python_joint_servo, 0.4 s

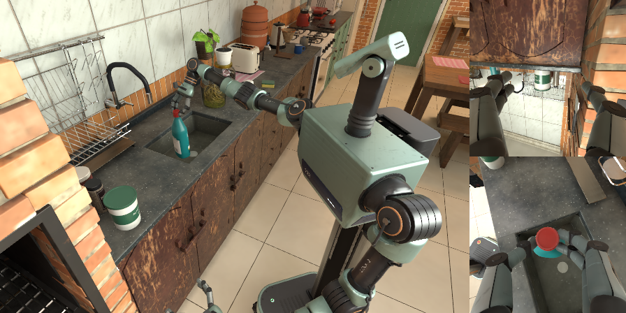R joints 50 70 33 74 -97 15, 463 -742 350, 51 28 -82, 47 -88 -1, 27, tips 0 -23 145, 12 22 147, -12 20 146. L joints 9 2 71 -91 59 -9, 575 47 110, 50 -85 -13, 86 50 3, 111, tips 0 65 146, 12 -64 147, -12 -63 147. Torso joints 736. Camera 565 518 1025, -24 -76 -61, -96 29 1
right.servo_j([0.878, 1.225, 0.583, 1.285, -1.694, 0.259])
right.gripper.move(0.027)
right.move_thumb(0.000, -0.023, 0.145)
right.move_index(0.012, 0.022, 0.147)
right.move_middle(-0.012, 0.020, 0.146)
left.servo_j([0.158, 0.027, 1.240, -1.590, 1.036, -0.160])
left.gripper.move(0.111)
left.move_thumb(0.000, 0.065, 0.146)
left.move_index(0.012, -0.064, 0.147)
left.move_middle(-0.012, -0.063, 0.147)
torso.move(0.736)

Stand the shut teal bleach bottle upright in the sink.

right.servo_j([0.732, 1.187, 0.514, 1.372, -1.556, 0.171])
right.gripper.move(0.012)
right.move_thumb(0.000, -0.002, 0.137)
right.move_index(0.012, 0.003, 0.140)
right.move_middle(-0.012, 0.005, 0.140)
left.servo_j([0.157, 0.028, 1.241, -1.587, 1.037, -0.162])
